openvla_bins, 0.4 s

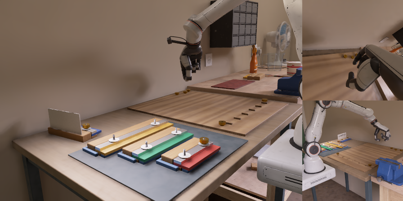R 180 -98 1284, 5 98 21, -2 -21 98, 19, tips 24 38 154, 24 95 156, 9 62 105, -14 57 94, -30 55 85. Camera 317, -4 -97 -24

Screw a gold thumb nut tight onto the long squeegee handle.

133 119 202 128 110 124 35 128 128 128 128 128 128 128 128 128 128 128 128 128 128 128
